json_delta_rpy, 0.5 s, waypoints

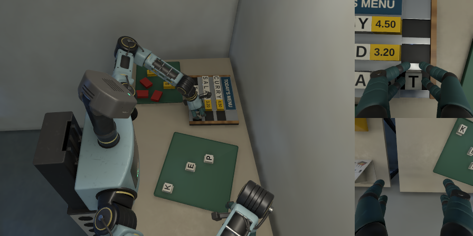R 427 -262 302, 0 0 -100, 0 100 0, 112, tips 19 -66 131, 19 66 131, -19 66 131, -19 -66 131. L 416 376 40, 37 -2 -93, -4 -100 0, 15, tips 19 17 129, 19 -14 129, -19 -24 131, -19 23 131. Base. Camera 225 -491 1162, 5 60 -80, 100 -8 0

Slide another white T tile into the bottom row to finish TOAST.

{"right": {"position": {"x": 0.1, "y": 0.4, "z": 0.0}, "thumb": {"thumb_x": 0.0, "thumb_y": 0.1, "thumb_z": 0.0}, "index": {"index_x": 0.0, "index_y": -0.1, "index_z": 0.0}, "middle": {"middle_x": 0.0, "middle_y": -0.1, "middle_z": 0.0}, "ring": {"ring_x": 0.0, "ring_y": 0.1, "ring_z": 0.0}}, "left": {"position": {"x": 3.2, "y": 47.9, "z": 0.3}, "thumb": {"thumb_x": 0.0, "thumb_y": -0.1, "thumb_z": 0.0}, "index": {"index_x": 0.0, "index_y": 0.1, "index_z": -0.4}, "middle": {"middle_x": 0.0, "middle_y": 9.3, "middle_z": -2.5}, "ring": {"ring_x": 0.0, "ring_y": -9.6, "ring_z": -3.0}}}
